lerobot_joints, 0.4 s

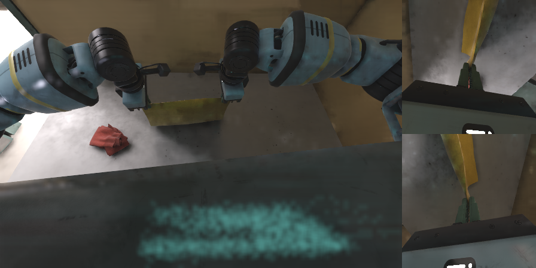R joints 101 34 -87 112 70 -89 -13, 480 -125 994, 27 -2 -96, 96 1 27, 4. L joints 92 34 -76 112 65 -96 -16, 480 129 996, 27 0 -96, -96 -1 -27, 4. Torso joints 476. Base. Camera 131 -7 1379, 49 -6 -87, -11 -99 0
{"right_j1.pos": 101.4, "right_j2.pos": 34.3, "right_j3.pos": -87.2, "right_j4.pos": 111.6, "right_j5.pos": 70.0, "right_j6.pos": -88.8, "right_j7.pos": -13.5, "right_grip.pos": 4, "left_j1.pos": 92.1, "left_j2.pos": 34.3, "left_j3.pos": -75.8, "left_j4.pos": 112.3, "left_j5.pos": 65.3, "left_j6.pos": -95.6, "left_j7.pos": -15.7, "left_grip.pos": 4, "t1.pos": 476.0, "forward.pos": 0.0, "left.pos": 0.0, "turn_left.pos": 0.0}

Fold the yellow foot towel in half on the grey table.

{"right_j1.pos": 94.2, "right_j2.pos": 37.2, "right_j3.pos": -95.5, "right_j4.pos": 127.3, "right_j5.pos": 47.2, "right_j6.pos": -87.6, "right_j7.pos": 2.1, "right_grip.pos": 0, "left_j1.pos": 83.9, "left_j2.pos": 37.8, "left_j3.pos": -83.9, "left_j4.pos": 127.6, "left_j5.pos": 44.2, "left_j6.pos": -93.5, "left_j7.pos": -3.1, "left_grip.pos": 0, "t1.pos": 476.4, "forward.pos": 0.0, "left.pos": 0.2, "turn_left.pos": 0.0}
